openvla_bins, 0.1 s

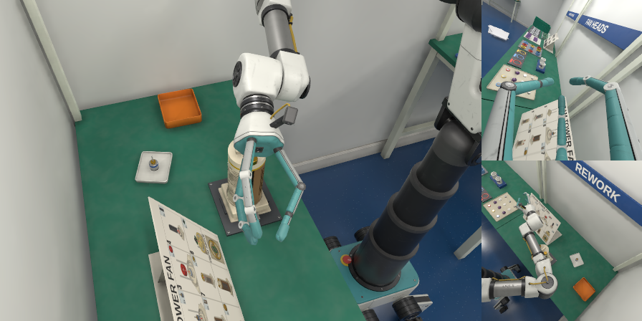R 35 112 593, 3 91 -41, -99 -2 -11, 37, tips 0 -25 199, 21 12 199, -22 12 199. Base. Camera 979, 3 -63 -78

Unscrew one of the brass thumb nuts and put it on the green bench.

137 129 128 136 164 108 53 128 128 128 128 128 128 128 128 128 128 128 128
